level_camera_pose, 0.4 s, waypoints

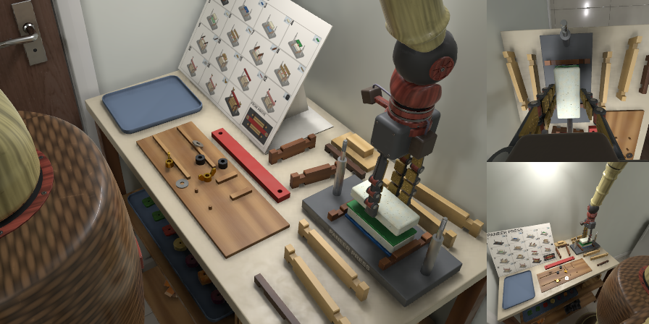R 245 627 629, 0 100 1, -84 1 -55, 52. Camera 732, 0 66 75, 100 0 0
R561657407500600501416501445052

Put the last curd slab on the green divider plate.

R561660407499600502416501445051
